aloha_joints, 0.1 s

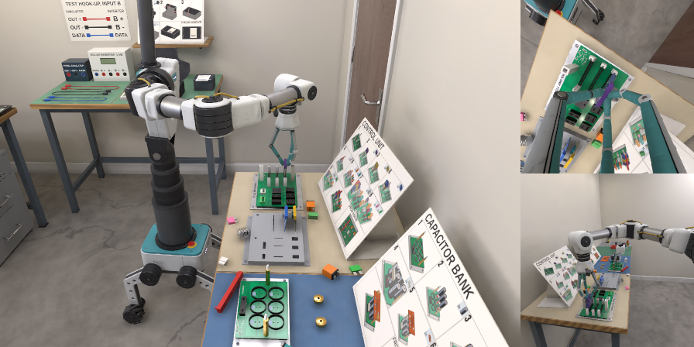R joints 104 44 -97 98 -84 88 -132, 533 -147 88, 0 0 -100, 100 9 0, 2, tips 0 -12 198, 2 3 199, -5 3 197. Torso joints 287. Base. Camera 583 -1431 799, -10 86 -51, 99 11 -2
[1.810, 0.770, -1.701, 1.704, -1.474, 1.535, -2.305, 0.01, 0.000, -0.012, 0.198, 0.002, 0.003, 0.199, -0.005, 0.003, 0.197, 0.287, 0.000, 0.000, 0.000]

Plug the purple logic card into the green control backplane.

[1.789, 0.771, -1.709, 1.708, -1.492, 1.515, -2.301, 0.33, 0.001, 0.025, 0.180, -0.035, -0.029, 0.169, 0.030, -0.021, 0.174, 0.287, 0.000, 0.000, 0.000]
